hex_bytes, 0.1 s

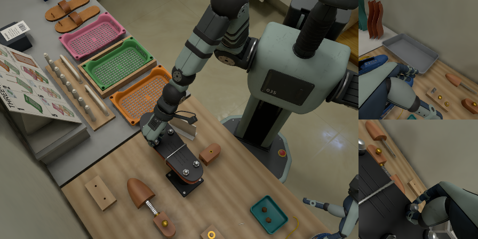R -77 907 408, -2 100 1, -71 -1 -70, 8, tips 14 25 104, 13 53 106, 6 37 53, -8 36 47. L 315 738 121, -78 61 11, -13 -33 93, 81, tips 13 10 103, 18 -89 104, 3 -89 105, -11 -90 102. Base. Camera 1093, 0 88 48, 100 0 0

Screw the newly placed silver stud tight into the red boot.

80080080080C8165D6CA67F57BD8007F28457F48007FF81A7FF7FD810800800800800800800000800800800800800800800800800800800800800800800
